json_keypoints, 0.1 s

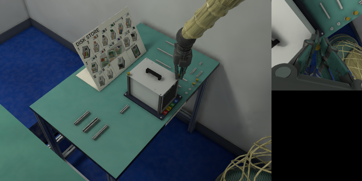R 581 -327 187, 1 0 -100, -100 -5 -1, 10. Base. Camera 699 627 1187, 6 -63 -77, -99 -10 0
{"arm": {"points": [579.5, -326.7, 307.3, 595.9, -326.2, 187.5, 565.8, -327.6, 187.2]}, "base": [0.0, 0.0, 0.000]}

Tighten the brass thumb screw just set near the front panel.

{"arm": {"points": [579.7, -327.2, 308.1, 595.4, -326.4, 188.3, 566.7, -327.7, 187.9]}}
